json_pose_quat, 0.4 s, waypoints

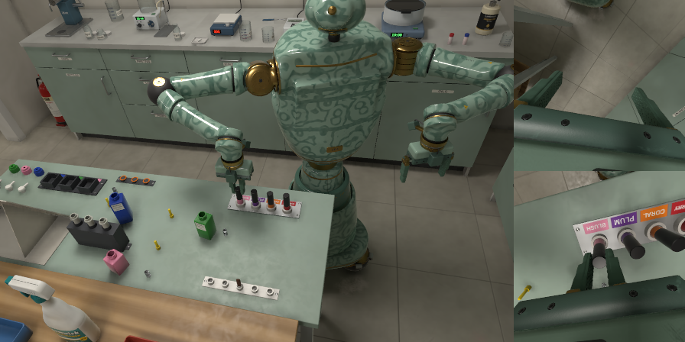R 291 -365 81, 0 0 -100, 35 94 -1, 20. L 399 198 133, 0 0 -100, 0 100 0, 110. Base. Camera 1125 -323 952, -72 2 -69, 12 99 -9
{"right": {"position": [0.291, -0.365, 0.081], "rotation": [0.002, -0.180, -0.984, 0.003], "gripper": 0.020}, "left": {"position": [0.399, 0.198, 0.133], "rotation": [0.000, 0.000, -1.000, 0.000], "gripper": 0.110}, "base": [0.000, 0.000, 0.000]}

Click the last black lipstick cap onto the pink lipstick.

{"right": {"position": [0.292, -0.365, 0.076], "gripper": 0.035}, "left": {"position": [0.399, 0.198, 0.132]}}
